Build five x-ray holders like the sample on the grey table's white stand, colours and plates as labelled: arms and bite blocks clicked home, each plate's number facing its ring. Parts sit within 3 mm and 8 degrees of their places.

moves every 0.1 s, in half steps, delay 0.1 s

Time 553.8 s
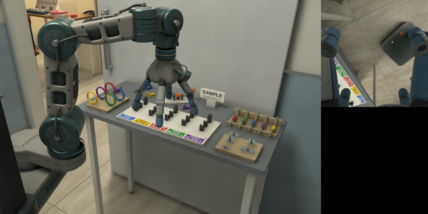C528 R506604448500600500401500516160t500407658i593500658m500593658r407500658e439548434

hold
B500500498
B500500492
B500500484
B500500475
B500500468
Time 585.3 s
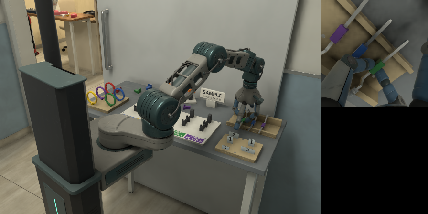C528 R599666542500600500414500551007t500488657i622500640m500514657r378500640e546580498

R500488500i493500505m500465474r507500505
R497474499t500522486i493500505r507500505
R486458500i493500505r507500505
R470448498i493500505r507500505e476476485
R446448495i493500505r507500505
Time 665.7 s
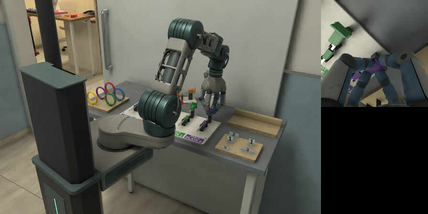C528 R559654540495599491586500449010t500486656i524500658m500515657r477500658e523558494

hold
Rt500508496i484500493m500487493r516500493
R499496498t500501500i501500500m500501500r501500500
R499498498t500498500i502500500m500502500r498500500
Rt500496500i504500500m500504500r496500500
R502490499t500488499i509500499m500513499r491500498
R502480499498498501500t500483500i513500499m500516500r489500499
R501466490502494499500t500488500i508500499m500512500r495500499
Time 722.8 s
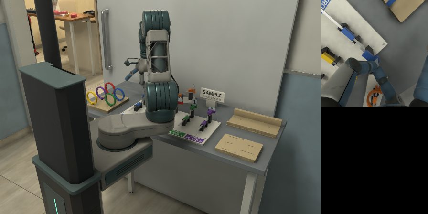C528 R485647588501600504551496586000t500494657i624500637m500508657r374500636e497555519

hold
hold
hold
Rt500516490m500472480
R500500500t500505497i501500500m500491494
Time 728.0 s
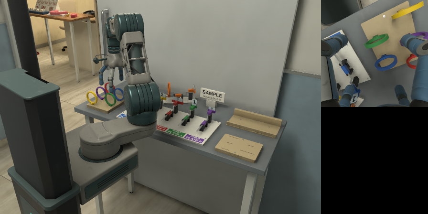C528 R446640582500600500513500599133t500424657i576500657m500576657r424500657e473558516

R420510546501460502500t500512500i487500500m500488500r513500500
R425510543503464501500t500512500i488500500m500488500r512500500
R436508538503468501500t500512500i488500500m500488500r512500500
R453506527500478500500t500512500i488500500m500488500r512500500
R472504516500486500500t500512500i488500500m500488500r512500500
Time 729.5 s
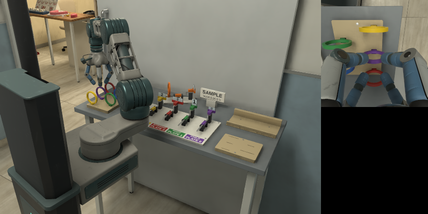C528 R424643595500600500475500597039t500472658i529500658m500530658r470500658e457566533

Ri499500500
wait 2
R502508499
R502518499
R502532499501498502500
R502544499
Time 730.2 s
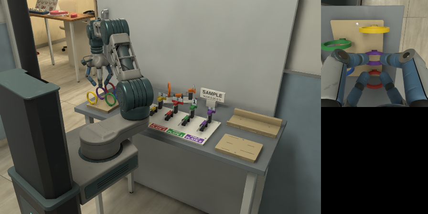C528 R424647595500600500475500597036t500472658i527500657m500528658r473500658e457566533

R502550499e500520507
R502552499
R500550500
R500548500
R500536500
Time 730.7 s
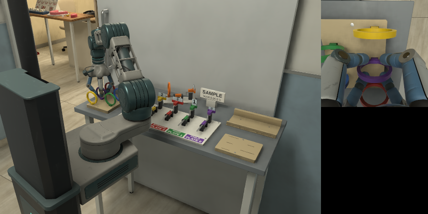C528 R425659595500600500474500597036t500472658i527500657m500528658r473500658e457570534

R500522500
R502510499
hold
R500500500
hold
Rt500505500i495500500m500495500r505500500
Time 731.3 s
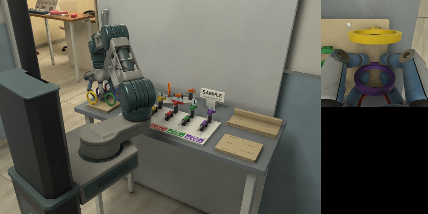C528 R425664595500600500474500597036t500472658i527500657m500528658r473500658e457572536

hold
Rt500505500m500495500r505500500
Rt500505500i495500500m500495500r505500500
Rt500505500i495500500m500495500r505500500
Rt500505500m500495500r505500500
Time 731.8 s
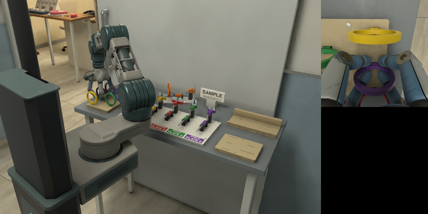C528 R424664595500600500474500597023t500479658i522500657m500521658r479500658e457572536

Rt500506500i495500500m500494500r505500500
Rt500505500i495500500m500494500r505500500
Rt500501500i495500500m500499500r501500500
Rt500505497i494500497m500492496r508500496
Rt500515491i481500488m500478487r522500487
Rt500523486i469500478m500466477r534500477
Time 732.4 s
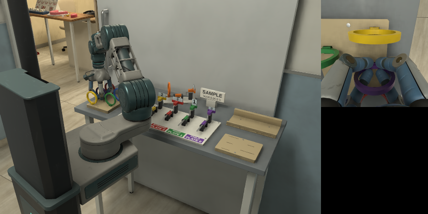C528 R424664595500600500474500597012t500485657i516500657m500516658r484500658e457572536

Rt500523485i467500475m500465474r534500474
Ri470500478m500469477r531500477
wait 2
R502494499m500469476
R502484499
R502464499
R505448497
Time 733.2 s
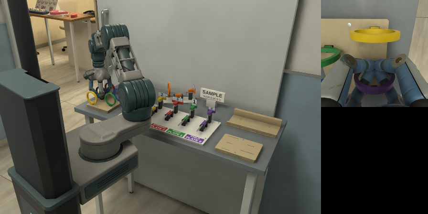C528 R425662595500600500474500597003t500489655i512500655m500511655r489500655e457571535

R514438488
R524438479
R541442468
R556448458
R568456447
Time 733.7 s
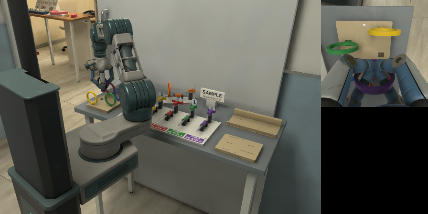C528 R430647591500600501474499597003t500489655i512500655m500511655r489500655e462564528

R578462440
R585472436
R587478432
R589484431
R589488431
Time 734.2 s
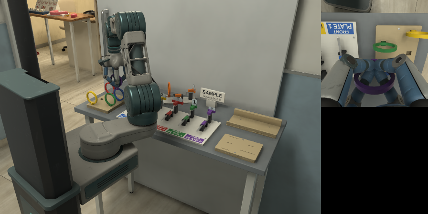C528 R451638575500600501474499597003t500489655i512500655m500511655r489500655e476555509

R589494431
R589496431
R589498431
R590500433
R590500433
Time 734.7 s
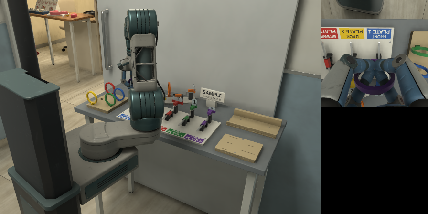C528 R475636556499600501474499597003t500489655i512500655m500511655r489500655e488550487

R589502431
R589504431
R587504432
R587506432
R590508433
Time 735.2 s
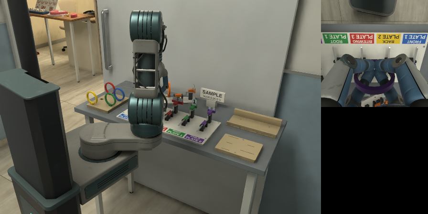C528 R501637535499600501474499597003t500489655i512500655m500511655r489500655e492548466

R590512433
R587516432
R585522433
R584530434e514504481
R576538442
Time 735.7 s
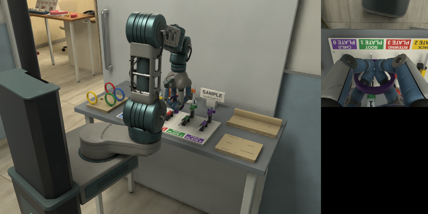C528 R522641519499600501474499597003t500489655i512500655m500511655r488500655e493548459

R566542448
R550548464
R534552475
R519546485
R508536494
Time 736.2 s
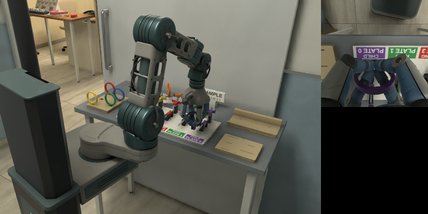C528 R538653506499600500474499597003t500489655i512500655m500511655r488500655e499550459

R502520499
hold
hold
hold
R503498505500502500500
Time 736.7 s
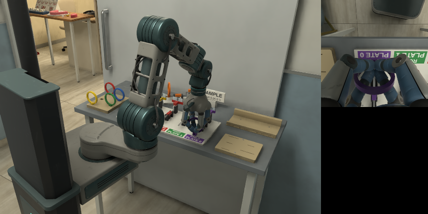C528 R539658506500600500474500597003t500489655i512500655m500511655r488500655e501551461

R506496508503502501500
R507498510
R507498510
R506500513
R506500513
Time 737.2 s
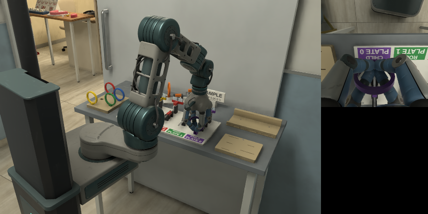C528 R540657508499600501475498597003t500489655i512500655m500511655r488500655e502551462

R507500510
R504498507
R503500505
hold
hold
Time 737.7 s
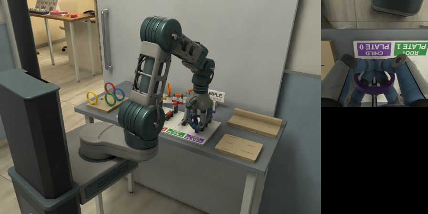C528 R542657510499600501475498597003t500489655i512500655m500511655r488500655e503552464

hold
R501498504
R504498509
R507500514
R509500518
R508500516
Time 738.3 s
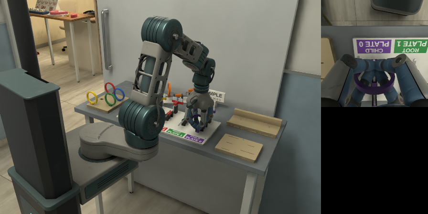C528 R543657512499600501475498597003t500489655i512500655m500511655r488500655e504552465

R508500512
R504498507
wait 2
R500500500t500520487m500469477
Rt500512492i480500486m500479485r521500485
Rt500497499i499500497m500499497r501500497
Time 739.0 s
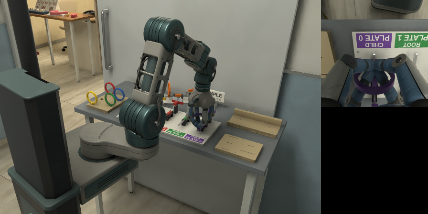C528 R544657514499600502475498597003t500489655i512500655m500511655r488500655e505553468

Rt500485502i514500502m500514502r486500502
Rt500483503i517500503m500517503r483500503
Rm500516503
Rt500495501i507500502m500508501r493500501
Rm500502500
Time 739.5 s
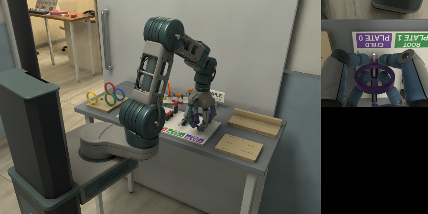C528 R544657514499600502475498597035t500472658i527500657m500527658r473500658e505553468

R500498500
R500486500
R500468500
R500444500
R498424501
R489424505
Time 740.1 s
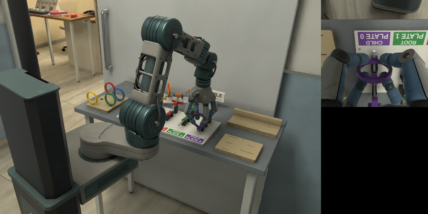C528 R544650514500600502475498597036t500472658i528500658m500527657r473500657e503551465

R477436513498500501500
R457452526
R436468538
R419482547
R409494554
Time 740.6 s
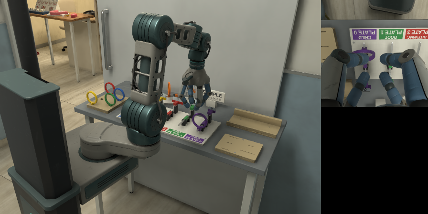C528 R535635519500600501475499597036t500472658i528500658m500527657r473500657e497549462

R405502556
R403506556
R404508555
R405510556
R405510556
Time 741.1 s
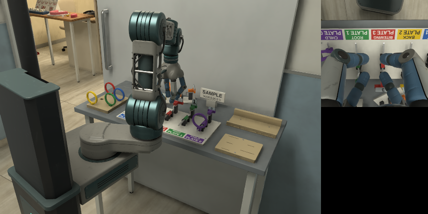C528 R510635534500600501475499597036t500472658i528500658m500527657r473500657e493548467

R405512556
R405512556500500500500
R405512556
R404510555e482512560
R406510554
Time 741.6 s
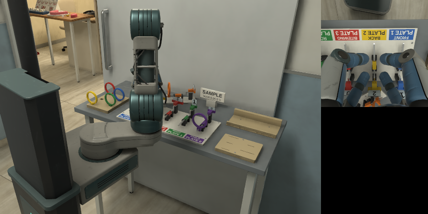C528 R485638550500600501476500597036t500472658i528500658m500527657r473500657e490549481

R406510554
R404512557501498502500
R405512556
R407510555
R410510553500500500500
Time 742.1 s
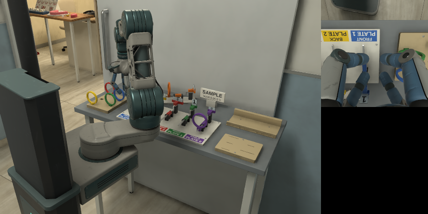C528 R459641564500600500475500597036t500472658i528500658m500527657r473500657e481552500

R419510547
R441506535
R464504522
R485502510
hold
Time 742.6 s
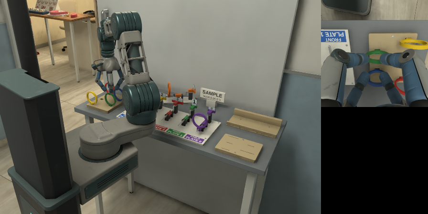C528 R441643575501600500475501597036t500472658i528500658m500527657r473500657e471556514

hold
hold
hold
R498508501
R498516501
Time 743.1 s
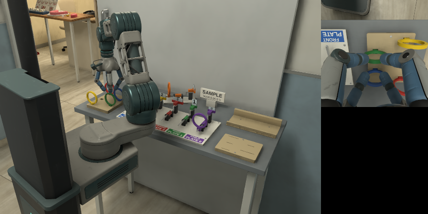C528 R440643576500600500475500597036t500472658i528500658m500527657r473500657e471557514

R498532501
R497544499e495516511
R500550500
R502552499
R500552500
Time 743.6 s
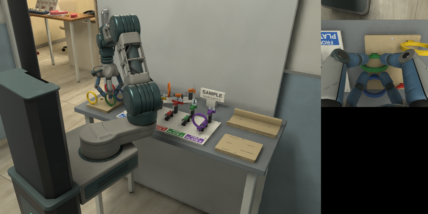C528 R440652576500600500475500597036t500472658i528500658m500527657r473500657e469559517

R500548500
R500534500
R502522499
R500510500
R500504500
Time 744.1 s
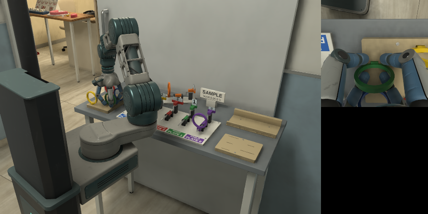C528 R440663576500600500475500597036t500472658i528500658m500527657r473500657e468562520

hold
hold
Rt500505500i494500500m500495500r504500500
hold
Rt500505500i494500500m500495500r504500500
Rt500505500i494500500m500495500r504500500
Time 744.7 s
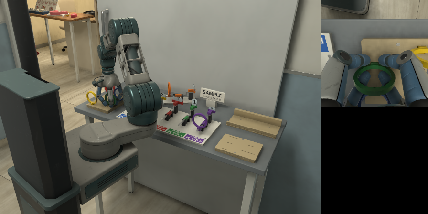C528 R440664576500600500475500597028t500476658i523500658m500524657r476500657e468563520

Rt500505500i494500500m500495500r504500500
Rt500505500i494500500m500495500r504500500
Rt500505500i494500500m500495500r505500500
Rt500505500i497500500m500495500r505500500
Rt500506500i500500499m500500499r505500500
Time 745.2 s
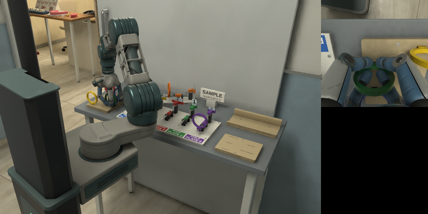C528 R440664576500600500475500597016t500483658i516500658m500518658r481500657e468563520

Rt500505498i491500496m500493497r506500498
Rt500513492i476500487m500478488r519500489
Rt500521485i465500476m500466477r531500478
Rt500523484i465500474m500464474r534500474
Rt500518489i470500479m500472480r527500481
Rt500519488i469500477m500470478r529500479
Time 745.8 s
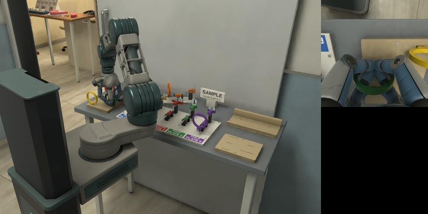C528 R439663576500600500475500597003t500489655i510500656m500512655r488500655e468562520

Rt500520487i467500475m500468476r530500478
hold
R502502499
R502496499
R502486499
R503470498
R507458496
R520454487
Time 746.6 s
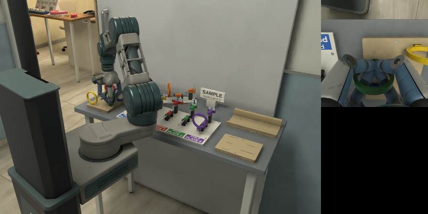C528 R440659576500600500475500597003t500489655i510500656m500512656r488500655e468561519

R534454475
R551460461
R566468451
R577478443
R582486440
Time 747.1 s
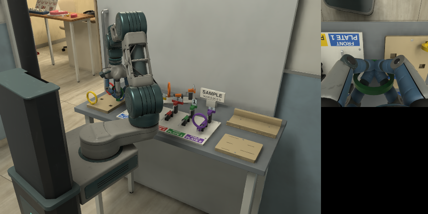C528 R453649567500600501475499597003t500489655i510500656m500512656r488500655e476555507

R584492439
R584494439
R584496439
R584498439
R584498439
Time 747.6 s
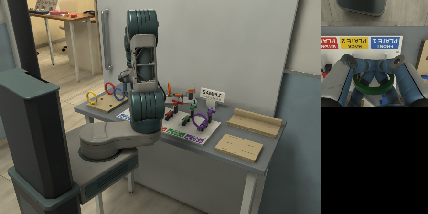C528 R475647550500600501475499597003t500489655i510500656m500512656r488500655e487550488

R586498438
R586498438
R584500439
R584502439
R584506439
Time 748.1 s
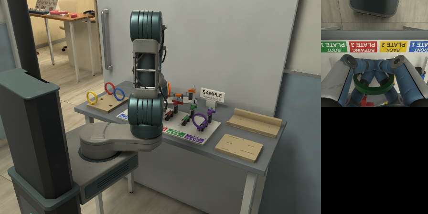C528 R500647531500600501475499597003t500489655i510500656m500512656r488500655e492548468

R582514443
R577522446
R563530453
R549536465
R528536481499498498500
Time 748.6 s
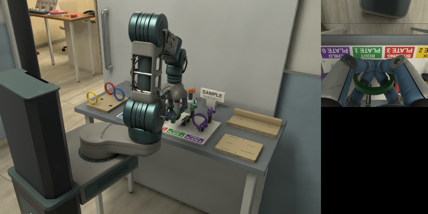C528 R518653519500600500475500597003t500489655i510500656m500512656r488500655e494548463

R512530492e510508508
R503516498
hold
hold
hold
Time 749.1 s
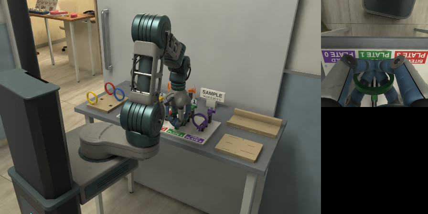C528 R520658517500600500474500597003t500489655i510500656m500512656r488500655e496550464

R501498504
R501498509499500498500
R505498511
R505500511
R507500510
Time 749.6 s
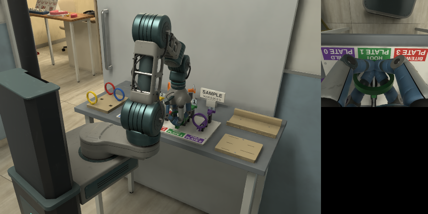C528 R521657519501600499474501597003t500489655i510500656m500512656r488500655e496550466

R505500511
R506500513
R507500510
hold
hold
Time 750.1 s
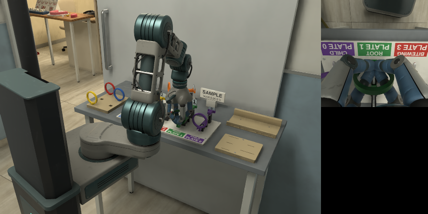C528 R523657521501600499474501597003t500489655i510500656m500512656r488500655e497550468

hold
R503500505
R507500510
R507500514
R508500516
R507500514
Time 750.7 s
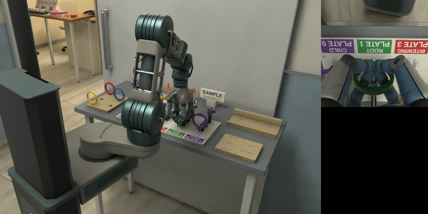C528 R524657523501600499474501597003t500489655i510500656m500512656r488500655e498551470

R508500512
R504500507
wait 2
Ri468500476m500469477
Rt500512492i478500484m500479485r520500486
Rt500496499i500500496m500499496r501500497
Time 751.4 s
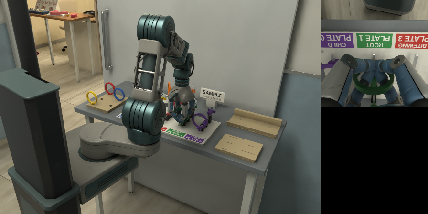C528 R525657526501600499474501597003t500489655i510500656m500512656r488500655e499551472

Rt500485502i516500501m500514501r486500502
Rt500482503i519500502m500517502r483500503
Rt500487503i518500504m500517504
Ri508500502m500508502r493500502
Ri502500501m500502501
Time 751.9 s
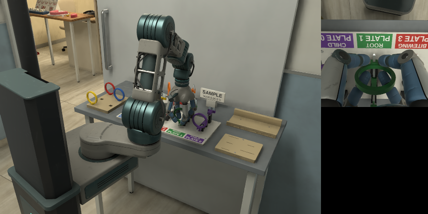C528 R525657526501600499474501597034t500473657i526500657m500526657r474500657e499551472

R500496500i499500500
R500484500
R500468500
R501442502
R499422503
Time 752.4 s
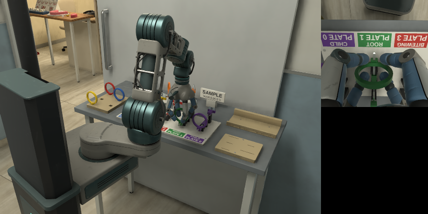C528 R525654526501600499474501597036t500472657i528500658m500528658r472500658e498551470

R489422509
R477436520
R459454540
R442470553
R429484567
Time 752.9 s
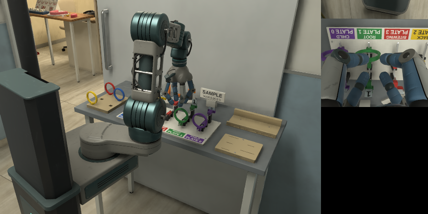C528 R520636530501600500474501597036t500472657i528500657m500528658r472500658e495549466

R420494575
R416502576
R414508577
R417510577
R417510577
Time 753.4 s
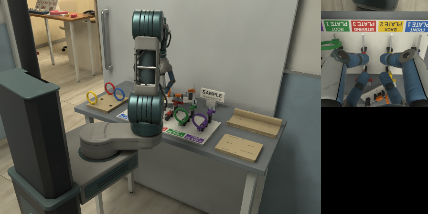C528 R499635549501600499474501597036t500472657i528500657m500528658r472500658e492549481

R417510577
R416512576
R418512575e470520571
R419510576e467526573
R418510575
